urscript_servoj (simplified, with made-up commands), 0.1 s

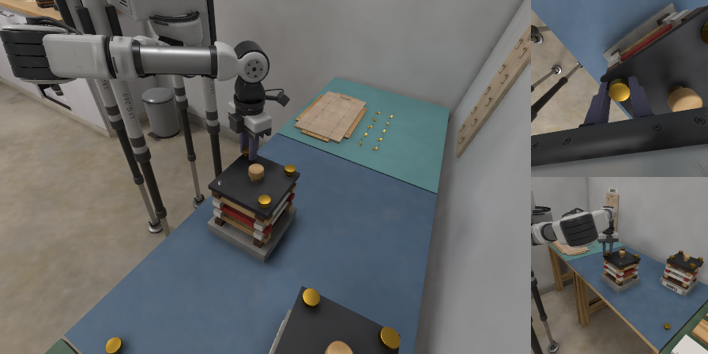R joints 72 105 -80 135 -73 86 -23, 572 -10 195, 0 0 -100, 100 -6 0, 27. Torso joints 653. Base. Camera 985 -347 613, -52 51 -69, 66 75 6
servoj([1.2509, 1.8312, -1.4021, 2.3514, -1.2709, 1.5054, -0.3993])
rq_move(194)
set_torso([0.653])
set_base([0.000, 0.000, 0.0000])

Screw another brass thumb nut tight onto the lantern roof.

servoj([1.2613, 1.9000, -1.4292, 2.3480, -1.2396, 1.4407, 0.0912])
rq_move(212)
set_base([0.000, 0.000, 0.0001])
